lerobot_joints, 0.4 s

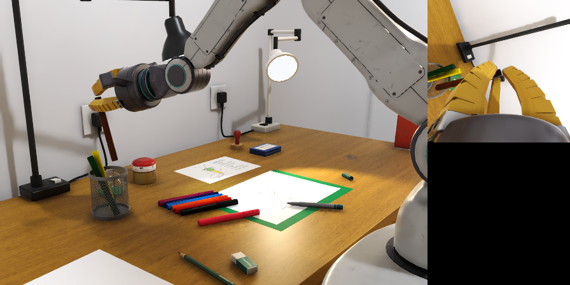R joints -10 38 100 -33 90, 724 116 251, 95 17 -26, 26 4 97, 15. Torso joints 396. Camera -82 627 393, 66 -71 -25, -73 -68 -1
{"j1.pos": -9.9, "j2.pos": 38.0, "j3.pos": 99.8, "j4.pos": -32.6, "j5.pos": 90.2, "grip.pos": 15, "t1.pos": 395.7}

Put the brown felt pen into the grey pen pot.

{"j1.pos": -9.7, "j2.pos": 42.2, "j3.pos": 101.9, "j4.pos": -38.8, "j5.pos": 90.0, "grip.pos": 11, "t1.pos": 395.6}
